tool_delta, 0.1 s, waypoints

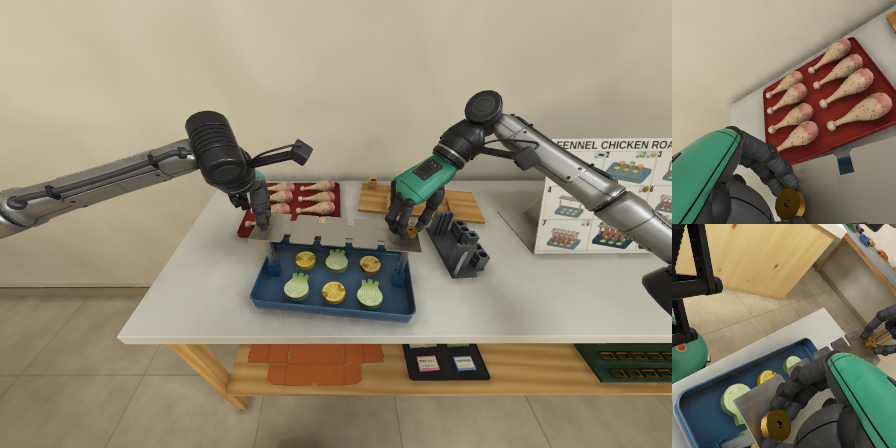R 146 315 350, -1 100 -1, -92 -1 -39, 23, tips 15 28 125, 24 66 126, 6 66 125, -10 40 66, -21 39 59. L -150 314 381, 1 100 0, 23 0 -97, 23, tips 15 -26 125, 24 -64 126, 6 -66 126, -10 -40 66, -21 -39 60. Base. Head 0 34. Camera 498, 0 65 76, 100 0 0

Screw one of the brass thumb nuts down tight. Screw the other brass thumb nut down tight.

R500500500501500583483t500510497i499495498m500496498r500500495l501501496 L499499500500499582482t501489497i499503498m500502498r500500498l500500497 B500500500 E499500
